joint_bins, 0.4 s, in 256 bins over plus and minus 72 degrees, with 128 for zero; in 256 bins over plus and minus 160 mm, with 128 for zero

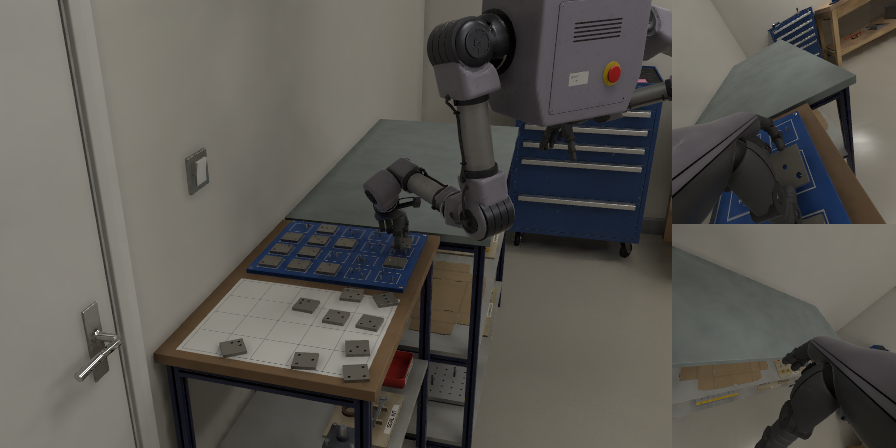R joints -41 69 129 16 -45 58, 363 -402 196, 0 0 -100, 100 0 0, 96, tips 15 -12 123, 26 105 124, 5 106 125, -16 106 122, -40 102 103. L joints -14 -8 110 22 -73 -40, 350 144 33, -11 -11 -99, -79 61 2, 28, tips 15 -17 109, 23 -75 109, 5 -45 63, -12 -43 56, -28 -40 51. Torso joints 653. Base. Camera -1032 1054 809, 82 -42 -40, -47 -88 -2

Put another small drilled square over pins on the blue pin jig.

128 128 128 128 128 128 255 128 128 128 128 128 128 128 128 128 128 128 128 128 128 128 132 126 124 121 124 131 34 128 128 128 128 128 128 128 128 128 128 128 128 128 128 128 128 128 128 128
